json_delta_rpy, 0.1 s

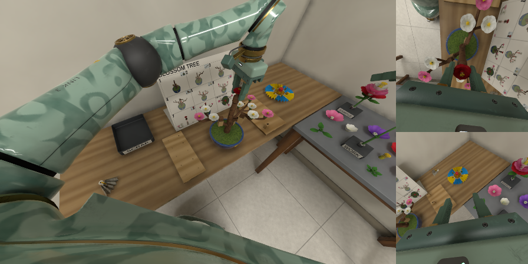R 657 -455 349, 73 19 -66, 25 -97 -1, 49. L 555 -27 285, 0 0 -100, 80 60 0, 33. Base. Head 14 54. Camera 153 18 583, 56 14 -81, 24 -97 0

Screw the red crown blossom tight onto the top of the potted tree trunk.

{"left": {"position": {"x": -0.1, "y": 0.0, "z": -0.5}, "rotation": {"roll": 0.0, "pitch": 0.0, "yaw": -9.7}, "grip": 0.25}}
